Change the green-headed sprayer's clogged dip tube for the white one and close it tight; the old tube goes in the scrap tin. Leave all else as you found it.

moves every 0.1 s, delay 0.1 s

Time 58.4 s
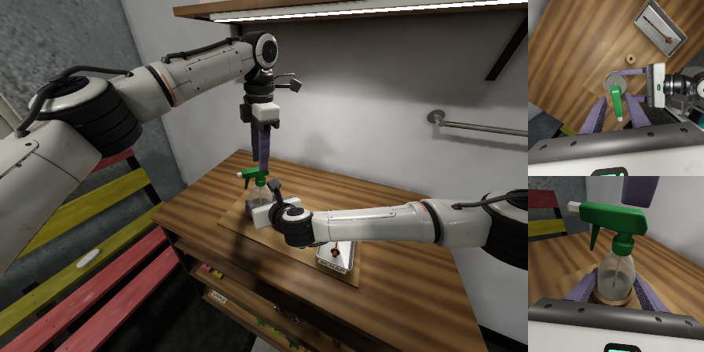C536 R495603359470550581594500535078e583545284 L496568357500600500536500407044e442517308 E510536

L500518500
L500511500
L500505500
hold
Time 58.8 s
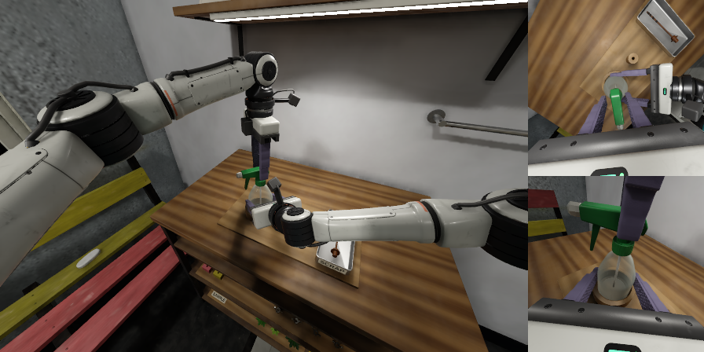C536 R495603359470550581594500535078e583545284 L496575357500600500537500407044e440521309 E510536

hold
L500499500500500500460
L500499500500500500460
L500500500500500500460
hold
L500500500500500500464
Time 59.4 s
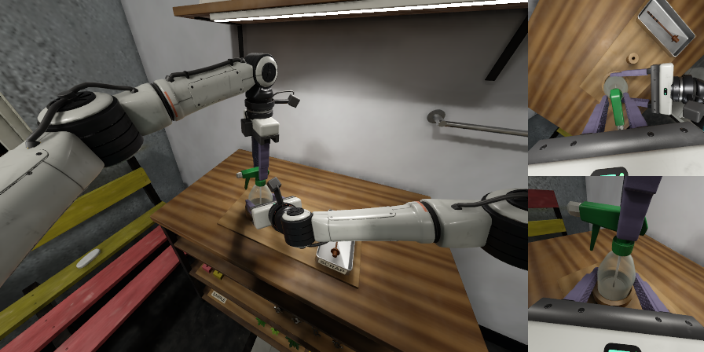C536 R495603359470550581594500535078e583545284 L496575357500600500537500407025e440521309 E510536

hold
hold
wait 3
L500500500500509499500
L500500500500519499500e498498500
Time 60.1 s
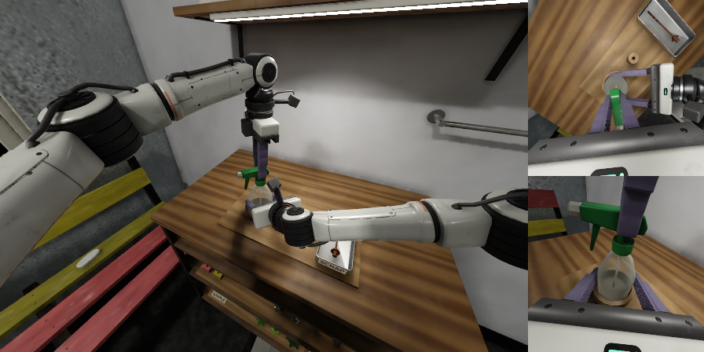C536 R495603359470550581594500535078e583544284 L496575357499600500537500407020e440521309 E510536

L500500500500526500500
L501500500500530500500
L501500500500528500500
L500500500500524500500
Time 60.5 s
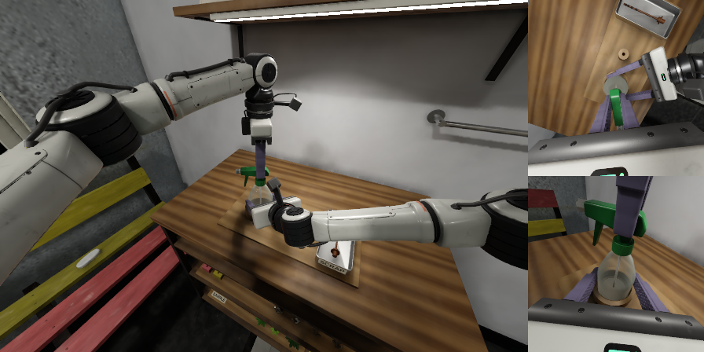C536 R495604359470550581594500534078e583544284 L496575357499600500501500400020e440521309 E510536

L500500499500519499500
L500500499500515499500
L500500500500513500500
L501500500499513500500
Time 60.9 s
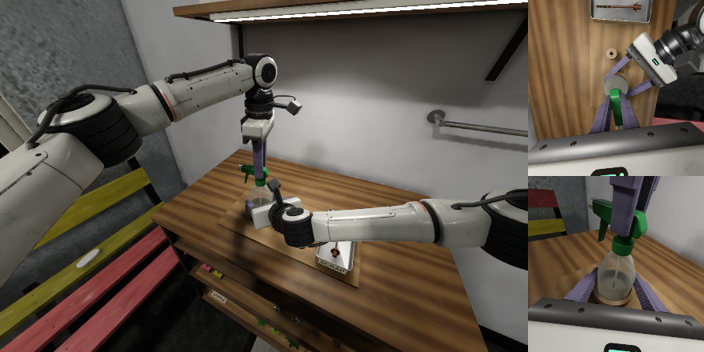C536 R495604359470550581594499535078e583544284 L496575357500600501471501404020e440522309 E510536

L501500500499513500500e501497499
L500500500500513499500
L500500499500513499500
L500500500500513500500
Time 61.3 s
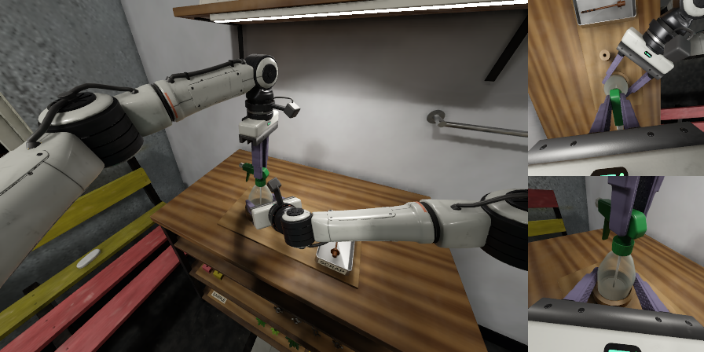C536 R495604359470550581594500534078e583545284 L496576357499600501453500412020e440522309 E510536

L500500500499514500500
L500500499499515500500
R500500500500500500500 L500500500500499500500
R500500500500499500505
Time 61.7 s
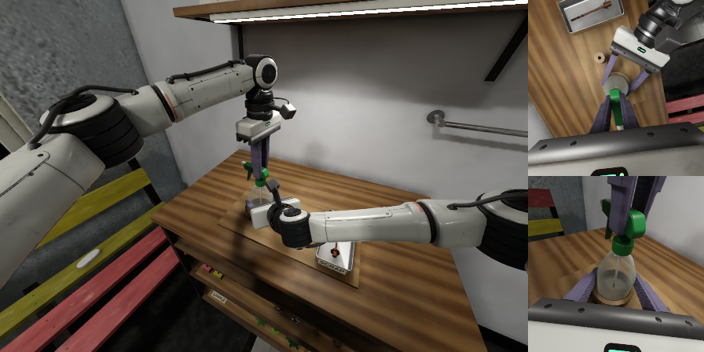C536 R496604359473550582595500532079e582545285 L496576357500600501439500421020e440522309 E510536

hold
hold
hold
L500500500500504500500
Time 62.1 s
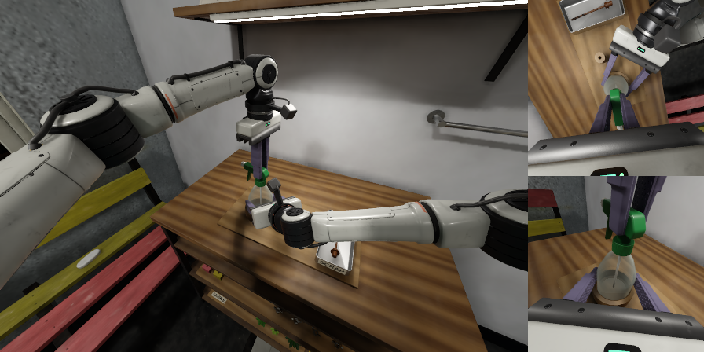C536 R496604359471550581594500534080e583545284 L496576357500600501442500419020e440522309 E510536

L500500499500510500500
L499500499499514500500
L499500499499516500500
L500500499499516500500
